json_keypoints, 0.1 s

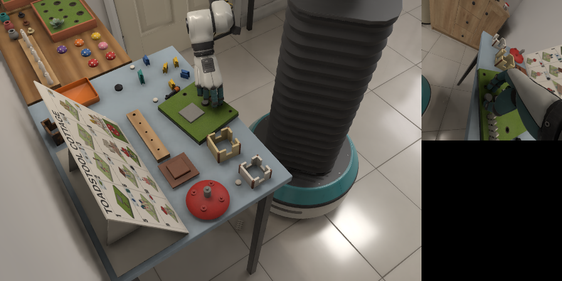R 343 -311 833, 0 0 -100, 87 50 0, 29, tips 15 25 124, 24 68 126, 6 69 125, -10 40 66, -21 39 59. Base. Camera 1106 -76 1684, -57 -19 -80, -29 96 -2
{"arm": {"points": [342.7, -311.5, 952.8, 321.6, -323.4, 832.8, 363.8, -299.2, 832.8], "thumb": [15.2, 24.9, 124.5], "index": [23.5, 68.4, 125.7], "middle": [6.1, 68.6, 125.5], "ring": [-9.9, 40.4, 66.1], "little": [-21.3, 39.2, 59.4]}, "base": [0.0, 0.0, 0.000]}

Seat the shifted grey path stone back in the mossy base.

{"arm": {"points": [342.4, -312.1, 950.7, 320.9, -324.3, 830.8, 363.2, -300.1, 830.6], "thumb": [14.7, 25.3, 124.5], "index": [23.5, 68.4, 124.7], "middle": [6.0, 68.8, 125.5], "ring": [-9.9, 40.4, 66.3], "little": [-21.0, 39.2, 58.5]}, "base": [-0.2, 0.0, 0.000]}
